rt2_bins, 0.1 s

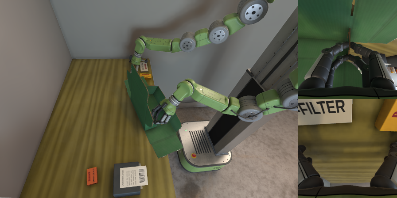R 656 -413 787, 30 0 -96, 2 100 0, 126, tips 18 -101 127, 18 102 129, -18 102 128, -18 -101 129. L 551 103 852, 58 21 -78, -35 94 -2, 0, tips 19 11 145, 18 -2 147, -18 -1 144, -18 7 144. Base. Camera 679 528 1546, -13 -64 -76, -99 12 7

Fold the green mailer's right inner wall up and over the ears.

0 126 133 127 128 128 128 0 128 128 128 128 128 128 128 128 128 128 128 128 128 128 128 128 128 128 255 128 128 128 128 128 128 128 128 128 128 128 128 128 128 128
